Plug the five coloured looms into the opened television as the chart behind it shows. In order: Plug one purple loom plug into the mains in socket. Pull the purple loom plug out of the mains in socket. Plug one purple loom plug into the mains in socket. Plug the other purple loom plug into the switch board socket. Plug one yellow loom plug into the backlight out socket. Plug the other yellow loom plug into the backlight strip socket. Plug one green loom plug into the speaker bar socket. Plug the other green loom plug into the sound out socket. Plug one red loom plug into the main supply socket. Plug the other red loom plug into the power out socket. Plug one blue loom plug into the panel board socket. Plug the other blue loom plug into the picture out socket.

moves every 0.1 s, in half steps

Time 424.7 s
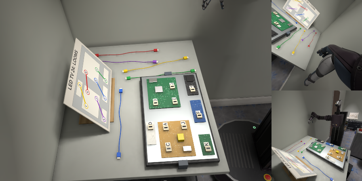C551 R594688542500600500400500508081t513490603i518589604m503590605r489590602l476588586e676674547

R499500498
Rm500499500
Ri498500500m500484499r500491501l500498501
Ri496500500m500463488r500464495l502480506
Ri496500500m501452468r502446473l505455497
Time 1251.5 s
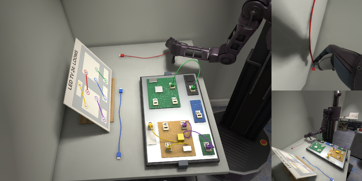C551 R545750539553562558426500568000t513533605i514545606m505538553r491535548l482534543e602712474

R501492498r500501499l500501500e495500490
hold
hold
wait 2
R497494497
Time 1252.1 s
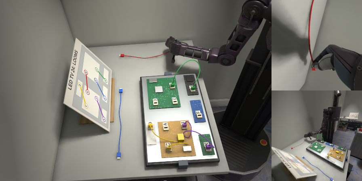C551 R545749539553562558427500568000t513533605i514545606m505538553r492536547l482535543e602712473

R491488495
R483482493501498502500
R476478489501494504500
R471474485502492509500
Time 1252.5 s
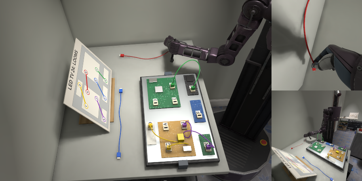C551 R542746537551562559425499567000t513533605i514545606m505538553r492536547l482535543e600712472

R467472479502488513500
R464472474504484520500
R463474472503480524500
R465478471503476526500
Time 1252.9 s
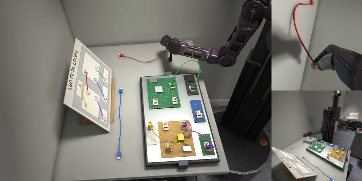C551 R534741533537567565420488558000t513533605i514545606m505538553r492536547l482535543e601712471

R466480469502474528500
R466482467501474530500
R465482464500474529500
R465482464496474528500
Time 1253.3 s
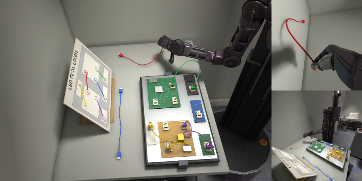C551 R526737527510571570415471543000t513533605i514545606m505538553r492536547l482535543e607713470

R461480463494472527500
R460480459491472524500
R463480457489472524500
R466480452485472523500
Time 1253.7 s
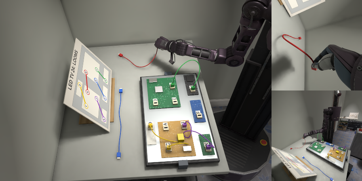C551 R517733519484575564414457528000t513533605i514545606m505538553r492536547l482535543e610713471

R470480447482474520500
R473482444478474516500
R478482441477474514500
R482484440474474511500
